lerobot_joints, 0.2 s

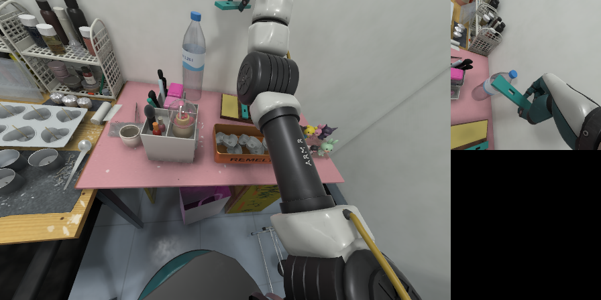R joints 116 24 57 22 -109 -36, 679 -442 354, 21 -18 -96, 92 38 13, 12, tips 15 28 124, 15 65 125, 7 45 64, -10 42 58, -22 41 52. Torso joints 91. Base. Head -38 36. Camera 231 -58 429, 39 -49 -78, -57 -79 21
{"j1.pos": 116.0, "j2.pos": 24.4, "j3.pos": 57.1, "j4.pos": 21.6, "j5.pos": -109.0, "j6.pos": -36.4, "grip.pos": 12, "thumb_x.pos": 15.0, "thumb_y.pos": 28.0, "thumb_z.pos": 123.9, "index_x.pos": 15.0, "index_y.pos": 64.7, "index_z.pos": 125.5, "middle_x.pos": 6.9, "middle_y.pos": 44.5, "middle_z.pos": 64.4, "ring_x.pos": -9.7, "ring_y.pos": 42.0, "ring_z.pos": 57.5, "little_x.pos": -21.8, "little_y.pos": 41.3, "little_z.pos": 51.9, "t1.pos": 90.8, "forward.pos": 0.0, "left.pos": 0.0, "turn_left.pos": 0.0, "pan.pos": -37.9, "tilt.pos": 36.0}

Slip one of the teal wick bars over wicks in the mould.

{"j1.pos": 116.0, "j2.pos": 24.2, "j3.pos": 56.9, "j4.pos": 21.4, "j5.pos": -108.9, "j6.pos": -36.4, "grip.pos": 0, "thumb_x.pos": 14.9, "thumb_y.pos": 35.4, "thumb_z.pos": 122.4, "index_x.pos": 15.9, "index_y.pos": 56.9, "index_z.pos": 123.5, "middle_x.pos": 6.8, "middle_y.pos": 44.6, "middle_z.pos": 64.4, "ring_x.pos": -9.7, "ring_y.pos": 42.2, "ring_z.pos": 57.4, "little_x.pos": -21.4, "little_y.pos": 40.9, "little_z.pos": 52.2, "t1.pos": 90.8, "forward.pos": 2.9, "left.pos": 2.9, "turn_left.pos": 2.0, "pan.pos": -37.8, "tilt.pos": 36.0}
